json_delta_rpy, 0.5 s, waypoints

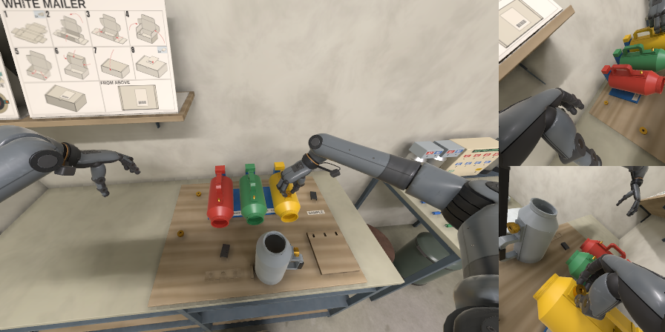R 561 -209 197, 0 -2 -100, -9 100 -2, 15, tips 15 37 121, 26 70 124, 6 68 124, -13 41 58. L 538 364 338, 0 1 -100, -91 42 0, 87, tips 17 5 123, 28 -98 125, 6 -99 125, -17 -99 121. Base. Head -5 41. Camera 133 -8 723, 75 -6 -66, -9 -100 0

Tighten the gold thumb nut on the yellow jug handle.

{"right": {"position": {"x": 0.5, "y": 0.8, "z": 1.0}, "rotation": {"roll": 1.1, "pitch": -0.4, "yaw": -39.2}, "grip": 0.01, "thumb": {"thumb_x": 6.9, "thumb_y": 31.0, "thumb_z": -16.3}, "index": {"index_x": -2.0, "index_y": -20.5, "index_z": -6.1}, "middle": {"middle_x": 0.0, "middle_y": -20.0, "middle_z": -9.2}, "ring": {"ring_x": 0.0, "ring_y": 0.9, "ring_z": -1.4}}, "left": {"position": {"x": 0.7, "y": 0.3, "z": -0.4}, "thumb": {"thumb_x": 0.3, "thumb_y": 0.9, "thumb_z": 0.6}, "index": {"index_x": -0.1, "index_y": -1.3, "index_z": -0.2}, "middle": {"middle_x": 0.0, "middle_y": 0.2, "middle_z": 0.0}, "ring": {"ring_x": 0.2, "ring_y": -0.2, "ring_z": 0.0}}, "head": {"pan": 0.1, "tilt": 0.0}}
